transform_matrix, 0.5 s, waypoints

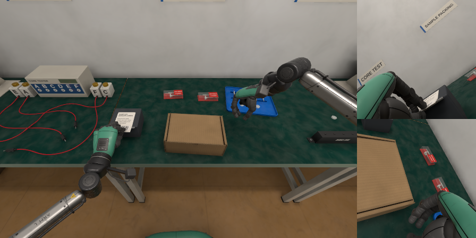R 495 -261 143, -15 -10 -98, 80 57 -18, 14, tips 15 32 124, 24 62 125, 6 62 126, -10 40 66, -22 39 60. L 488 199 86, 79 -4 -62, -62 3 -79, 0, tips 15 -37 125, 25 -50 126, 6 -51 124, -10 -40 63, -21 -40 57. Base. Head -3 43. Camera 113 -4 553, 67 -4 -74, -5 -100 0
right matrix: -0.582 0.799 -0.151 0.495 0.813 0.574 -0.099 -0.261 0.008 -0.180 -0.984 0.143; gripper: 0.014; thumb: 0.015 0.032 0.124; index: 0.024 0.062 0.125; middle: 0.006 0.062 0.126; ring: -0.010 0.040 0.066; little: -0.022 0.039 0.060
left matrix: -0.047 -0.615 0.787 0.488 -0.999 0.029 -0.038 0.199 0.001 -0.788 -0.616 0.086; gripper: 0.000; thumb: 0.015 -0.037 0.125; index: 0.025 -0.050 0.126; middle: 0.006 -0.051 0.124; ring: -0.010 -0.040 0.063; little: -0.021 -0.040 0.057
base: 0.000 0.000 0.000
head: -0.050 0.758

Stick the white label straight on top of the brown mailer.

right index: 0.024 0.062 0.126; middle: 0.007 0.061 0.125; little: -0.021 0.039 0.060
left matrix: -0.048 -0.617 0.785 0.488 -0.999 0.030 -0.037 0.199 -0.001 -0.786 -0.618 0.089; thumb: 0.016 -0.049 0.121; index: 0.022 -0.043 0.123; middle: 0.006 -0.049 0.123; ring: -0.010 -0.040 0.059; little: -0.021 -0.040 0.054
head: -0.053 0.758
